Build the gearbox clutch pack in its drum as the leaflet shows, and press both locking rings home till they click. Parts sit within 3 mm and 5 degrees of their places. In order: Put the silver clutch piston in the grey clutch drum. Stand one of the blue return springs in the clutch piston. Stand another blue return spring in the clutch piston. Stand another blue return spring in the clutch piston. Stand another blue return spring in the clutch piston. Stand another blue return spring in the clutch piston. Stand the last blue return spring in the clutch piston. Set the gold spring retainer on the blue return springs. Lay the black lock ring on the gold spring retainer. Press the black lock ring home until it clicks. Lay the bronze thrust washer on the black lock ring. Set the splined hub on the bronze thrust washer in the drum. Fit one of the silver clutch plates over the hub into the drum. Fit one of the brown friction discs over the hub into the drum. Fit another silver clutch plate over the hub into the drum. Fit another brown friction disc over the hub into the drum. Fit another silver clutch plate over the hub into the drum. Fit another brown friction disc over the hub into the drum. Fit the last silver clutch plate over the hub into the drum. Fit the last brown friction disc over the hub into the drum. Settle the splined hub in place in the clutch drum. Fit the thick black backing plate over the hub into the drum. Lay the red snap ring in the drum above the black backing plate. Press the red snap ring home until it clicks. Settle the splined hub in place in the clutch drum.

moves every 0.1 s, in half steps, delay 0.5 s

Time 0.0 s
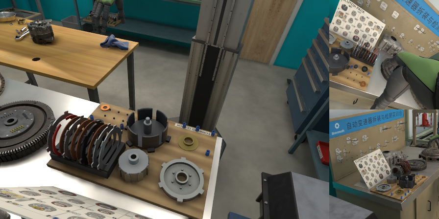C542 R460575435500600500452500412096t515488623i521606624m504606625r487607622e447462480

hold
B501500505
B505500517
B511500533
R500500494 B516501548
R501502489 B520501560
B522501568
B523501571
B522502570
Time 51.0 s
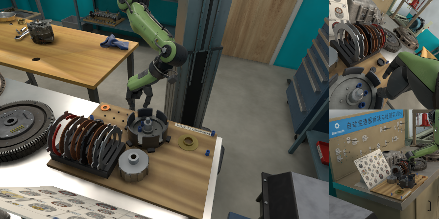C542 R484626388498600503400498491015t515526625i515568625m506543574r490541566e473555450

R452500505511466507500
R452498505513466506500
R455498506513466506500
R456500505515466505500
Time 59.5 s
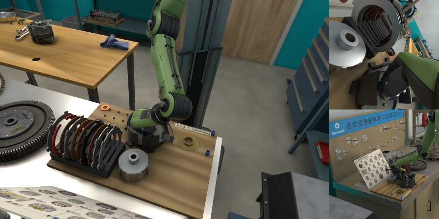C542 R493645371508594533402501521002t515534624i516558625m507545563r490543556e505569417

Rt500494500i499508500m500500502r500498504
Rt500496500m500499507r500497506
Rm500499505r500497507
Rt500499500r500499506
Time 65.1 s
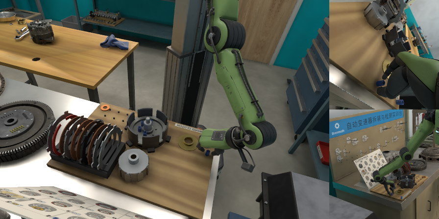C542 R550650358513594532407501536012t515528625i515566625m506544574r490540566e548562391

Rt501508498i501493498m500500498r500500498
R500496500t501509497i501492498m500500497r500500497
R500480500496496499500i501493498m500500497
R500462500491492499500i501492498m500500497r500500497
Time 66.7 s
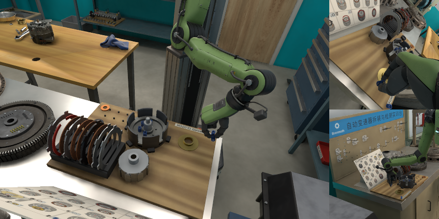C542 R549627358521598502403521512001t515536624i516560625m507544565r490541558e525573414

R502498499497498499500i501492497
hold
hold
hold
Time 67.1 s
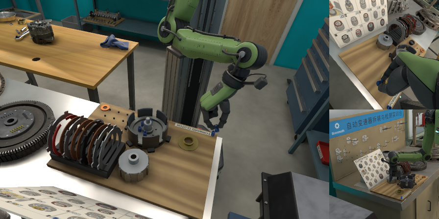C542 R549616358529595486404529495001t515536624i516560625m507545564r490543557e514572422

hold
R500506500e500508500
R500522500e500522500
R500538500e500536500
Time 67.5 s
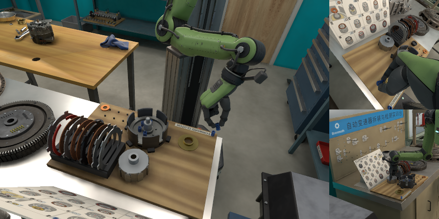C542 R550615358531594485405530493001t515536624i516559625m507545564r490543556e512572423

R500550500e501544502
R500554500e501546502
R501550502e501546502
R503546501e502544499
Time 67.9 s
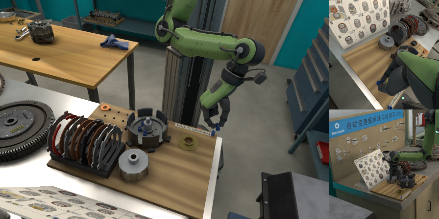C542 R550617358531594485405530493001t515536624i516559625m507545564r490543556e512572423

R502542499e502544499
R500540500e499542498
R500532500e499542498
R500518500e499530498
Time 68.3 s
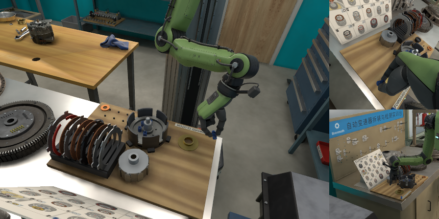C542 R549627358531594485405530493001t515536624i516559625m507545564r490543556e512581423

hold
R500500500
hold
hold
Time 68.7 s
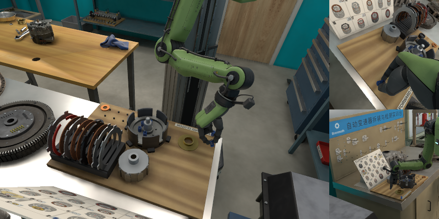C542 R549637358531594485405530493001t515536624i516559625m507545564r490543556e512591423

R501498502
R499480503493494498500
R493462504487486498500
R479452507486478503500
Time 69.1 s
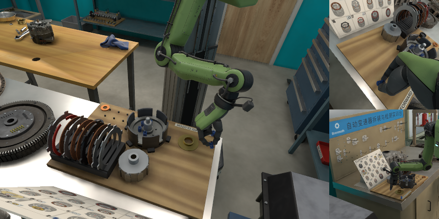C542 R550638358530594485405530493001t515536624i516559625m507545564r490543556e512594423

R468454511489472510500
R460468511497472516500
R454484513503474520500
R452494514506474523500
R450498515508474523500
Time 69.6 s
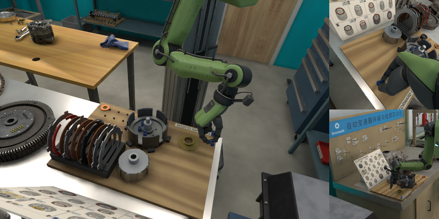C542 R549634358532593482406530487001t515536624i516559625m507545564r490543556e509593424

R450500515510476524500
R452500514510476524500
R452500514512476523500
R454500513512476523500
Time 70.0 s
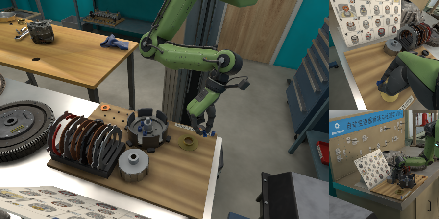C542 R540627361526595485408520467001t515536624i516559625m507545564r490543556e497588425

R454500513511476521500
R454500513511476521500
R455500515513476521500
R456500515513474521500
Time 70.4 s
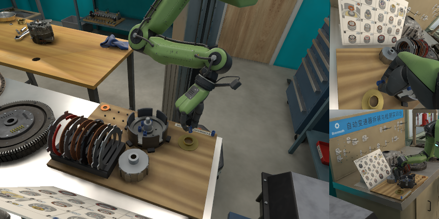C542 R529627364511599495413507451001t515536624i516559625m507545564r490543556e488582425

R458500512513474521500
R458504512515476520500
R454518513517478520500
R454534513518482515500
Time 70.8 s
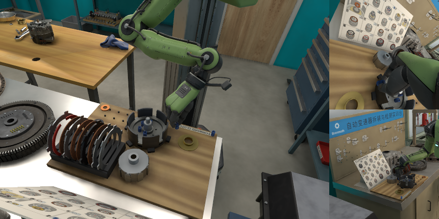C542 R519627368494600504423498436001t515536624i516559625m507545564r490543556e480575424

R467548509513494506500
R483554506508506497500
R494536502
R500514500
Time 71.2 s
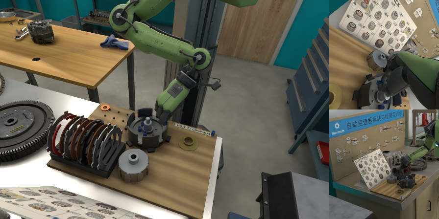C542 R509627371478597512437495423001t515536624i516559625m507545564r490543556e473567424

R502502499500500500500
hold
R500500500500502500500
R500508500500510500500
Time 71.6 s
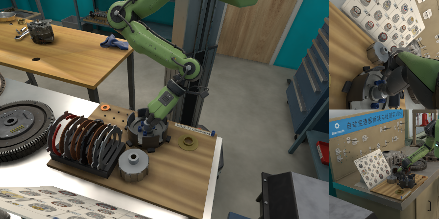C542 R501636373472594520441499419001t515536624i516559625m507545564r490543556e473567427

R500518500500518500500
R502520499500522500500
R502520499500520500500
R499518498500518500500
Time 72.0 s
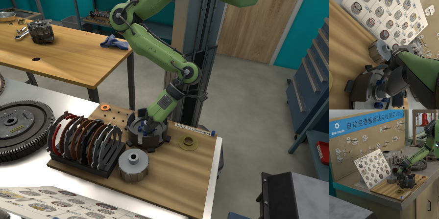C542 R501638373473594520441500419001t515536624i516559625m507545564r490543556e473568427

R500516500500514500500
R500510500500508500500
hold
hold
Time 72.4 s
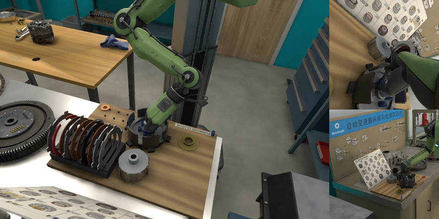C542 R501641373475594523432500427001t515536624i516559625m507545564r490543556e477573428

hold
Rt500504499i501497499
Rt500501500i500499500
Rt500498500i500501500
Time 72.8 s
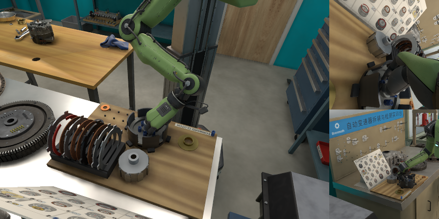C542 R502644373478594526425501434001t515536624i516559625m507545564r490543556e481576428

Rt500497500i499503500
Rt500496500i499504500
Rt500492500i499507500m500500502r500499502
Ri500504500m500499505r500499505
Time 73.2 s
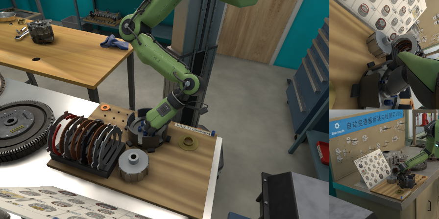C542 R501644373478594526425501434002t515535625i516560625m507545564r490543556e481576428

Ri500503500m500499504r500499505
Rm500498505r500499506
Rm500498504r500499505
R500492500500496500500m500499504r500499504
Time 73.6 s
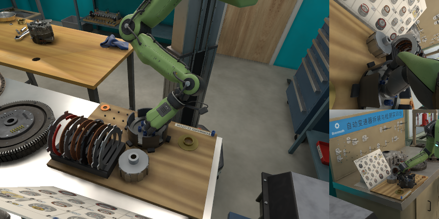C542 R501644373478594526425501434006t515532625i515562625m507545564r490543556e481576428

R500480500500484500500
R501468502500474500500m500501502r500500501
R501458502499468503500
R503446503499466504500
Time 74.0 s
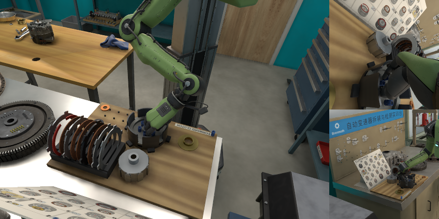C542 R501644373478594526425501434014t515526625i515567625m507543568r490541561e481576428

R509432503501464508500m499501501
R520438504504466507500m499501501
R534464506509466503500
R540488507515466499500
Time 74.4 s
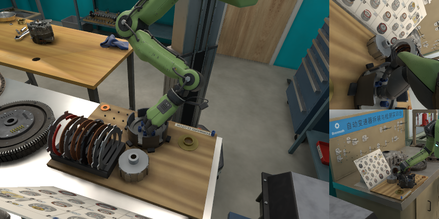C542 R501641373475594523432500426014t515526625i515568625m507542572r490540565e477573428

R544498506514466497500m500500501
R546500506513466496500
R547500507511466496500
R547500507511466496500
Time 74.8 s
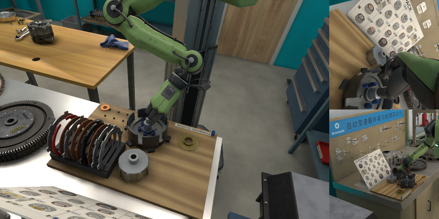C542 R503628373466593516453498412015t515526625i515568625m506543573r490540566e469562423

R547500507509466497500
R547500507509464495500
R547500509507464496500
R546500510505464496500
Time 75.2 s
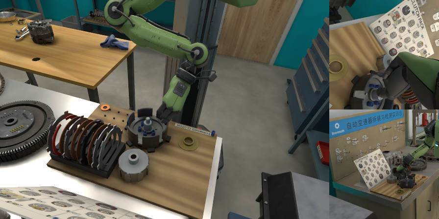C542 R512626374463591516477508403015t515526625i515568625m506543574r490540566e470564425

R546500510504464494500
R547500509503464495500
R547500509501464496500
R547500509499464496500
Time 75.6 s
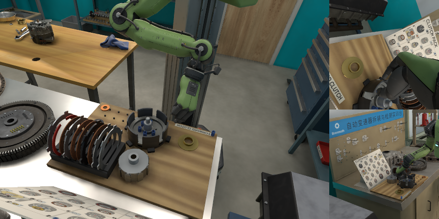C542 R522626376461591513503516401015t515526625i515568625m506543574r490540566e473569428

R546500510498464494500
R546500510496464495500
R546500512494464496500
R548498511492464494500
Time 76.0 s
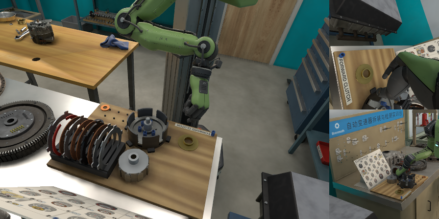C542 R531626377462592506530518406015t515526625i515568625m506543574r490540566e477574433

R551500513489466493500
R551508513489466493500
R550522511487468492500
R539540510489476491500
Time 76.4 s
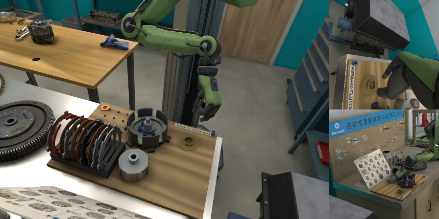C542 R542626379465593493557515419015t515526625i515568625m506543574r490540566e483579441

R523556507495490491500
R509552503500498494500
R503528501
R501506502499500498500
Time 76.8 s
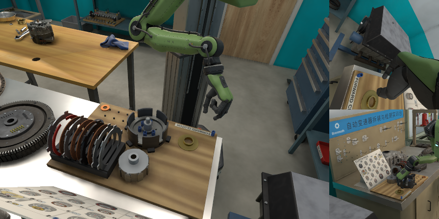C542 R552626380472594479574508434015t515526625i515568625m506543574r490540566e487583448

hold
hold
R503520501t500504499i500498500
R504540501500498500500t501508498i501494499m500500498r500500498
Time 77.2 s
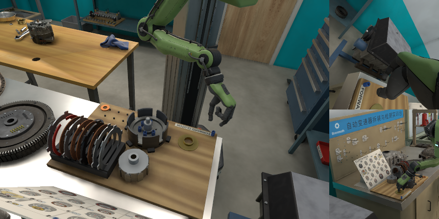C542 R558636381479594472581501442015t515526625i515568625m506543574r490541566e493585456

R504548501t500503500i500499500m500501500r500500501
R504544501t500505499i500496499m500500499r500500499
R503536501t499496501i499502501m500500501r500500501
R501526502
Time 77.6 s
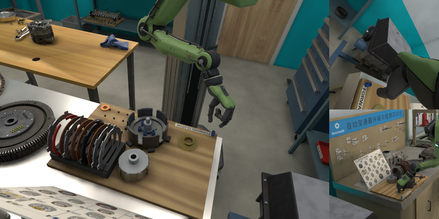C542 R558637381480594472581500442015t515526625i515568625m506543574r490541566e493585457

R501514502500500500500t500496501
hold
hold
Rt500505500i500494500
